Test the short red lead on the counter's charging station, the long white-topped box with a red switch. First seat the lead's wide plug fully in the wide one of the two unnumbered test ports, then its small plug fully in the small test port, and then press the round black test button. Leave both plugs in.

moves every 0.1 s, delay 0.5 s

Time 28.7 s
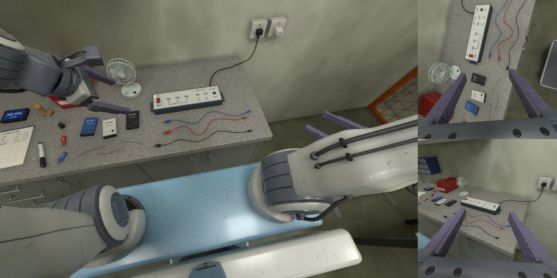C561 R572598319438523575578514561080e587514271 L440590332518585550548537420080e455501241

hold
R501506504499498499500
R504514511498494499500
R501525521497489499500
R494533531495484499500
R480537535494481500500
R467537536493479501500
R455533532493478501500
R447529527493478500500
R442524521494478499500
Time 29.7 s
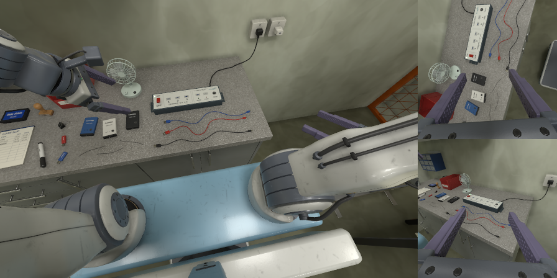C561 R572605325430526567571515569080e592519279 L440590332518585550548537420080e455501241

R440522517494478498460
R440519513495478497460
R441518510496478496466
R442517507497478495500
R442517505498478494500
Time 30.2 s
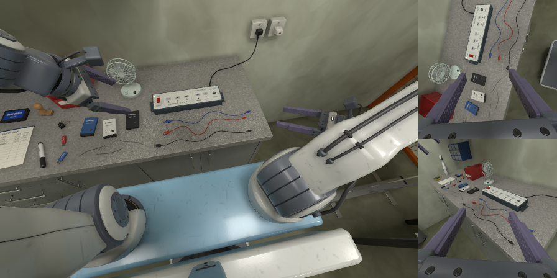C561 R553619338413531538546523586080e593528304 L440590332517585550548537420080e455501241

R443518504500478493500
R443518503501478493500
R444520504503478492500
R443522507504479491500
R443524511506480491500
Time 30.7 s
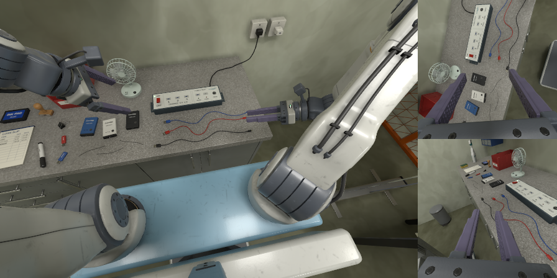C561 R528627342408538506517527595029e577531325 L440590332517585550548537420080e455501241

R444527516508482491500
R445529520510485491500
R445530524511487492500
R445531525511489493500
R446532526511490494500
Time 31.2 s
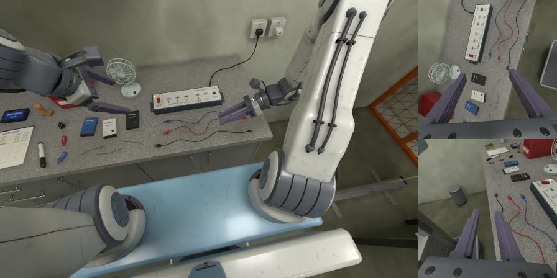C561 R504636344415549479489523597029e554534338 L440590332517585550548537420080e455501241

R446533526511492495500
R447535524511493496500
R450536520509494497500
R454537515507495498500
R462536509506495498500
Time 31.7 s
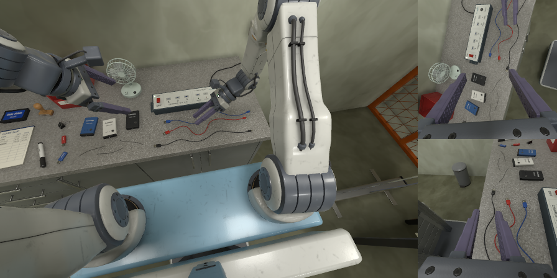C561 R479650355428563470470510595029e531542343 L440590332517585550548537420080e455501241

R469535504504496499500
R477531500503497499500
R483526497501498500500
R489518497501498500500
hold
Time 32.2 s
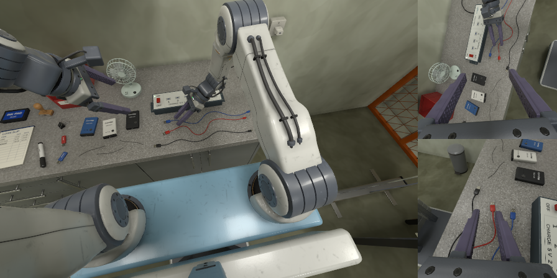C561 R460664361433568471462502592029e514556346 L440590332517585550548537420080e455501241

hold
R500500500500500500500
hold
hold
R497507499500499500500
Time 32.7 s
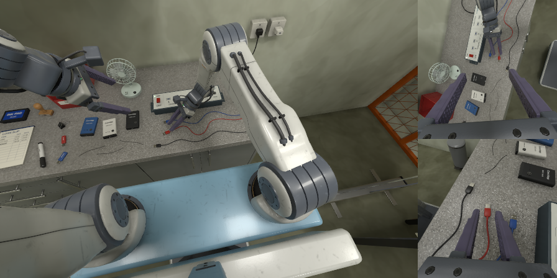C561 R453674360435570470458500591029e508565347 L440590332518585550548537420080e455501241

R494514499
R492519497
R492519497500499500500
R493515497
R494511498
hold
R499503499
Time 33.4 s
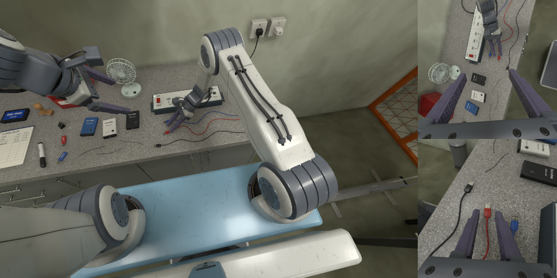C561 R451677360435570469457500590029e507569347 L440590332518585550548537420080e455501241

hold
R500501500500500500471
hold
R499501500
hold
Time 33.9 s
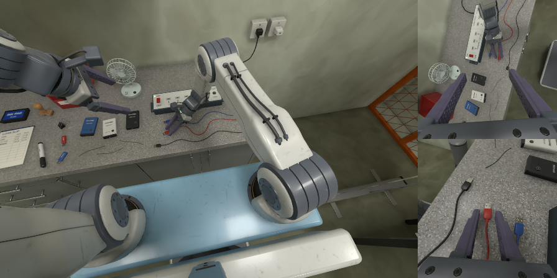C561 R449682359435570469456500590029e505573347 L440590332518585550548537420080e455501241

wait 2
R502490502502500500500
R504480505504499499500
R506470508510496498500
R508469509514493496500
R509471511518490495500
R510474513520489494500
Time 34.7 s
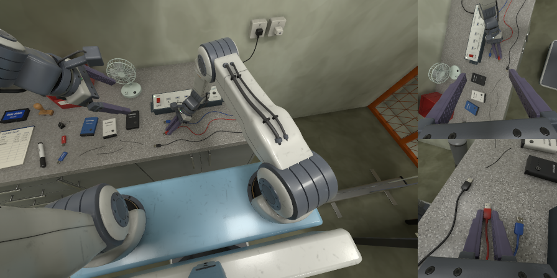C561 R449682359435570469456500590014e505573347 L440590332518585550548537420080e455501241

R511477514520489493500
R512480515520489493500
R513483516520489493500
R514486517520488492500
R515488518520488492500
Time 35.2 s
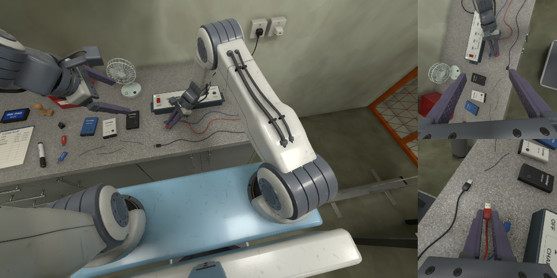C561 R452670363440577477449486585014e506557343 L440590332518585550548537420080e455501241

R516489519520488492500
R516491519520488491500
R517493519519488491500
R516494519519488490500
R517495520518488490500
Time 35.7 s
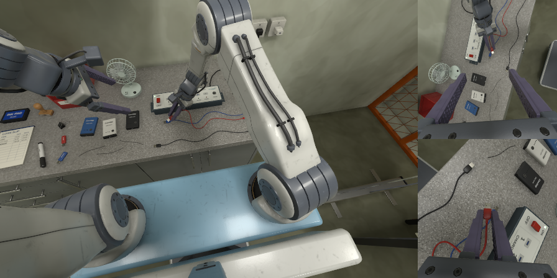C561 R457663370451587492434469568014e507545338 L440590332518585550548537420080e455501241

R517496520518488489500
R517496520518488489500
R518495521518487488500
R518495520517487488500
R518495521517487488500
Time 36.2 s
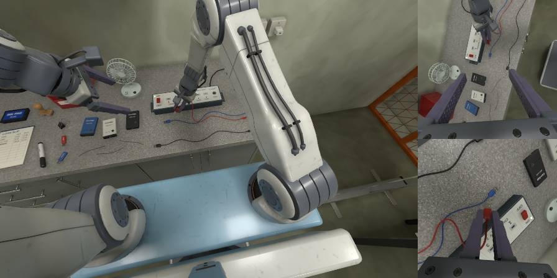C561 R464659378463592510419462545014e507539335 L440590332518585550548537420080e455501241

R518495521517487488500
R519495522517488487500
R519495523516488487500
R520496525516488486500
R520498526516488486500
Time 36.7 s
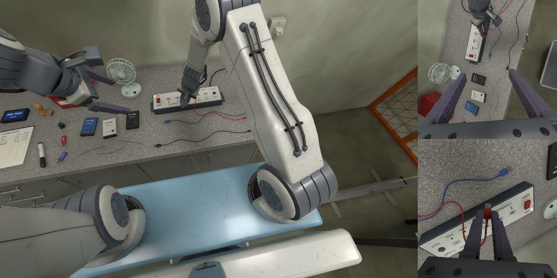C561 R472657387474592528407468520014e507537333 L440590332518585550548537420080e455501241

R519501528515489486500
R516505529514491487500
R512510527512492488500
R508513525510493490500
R503516521507495494500
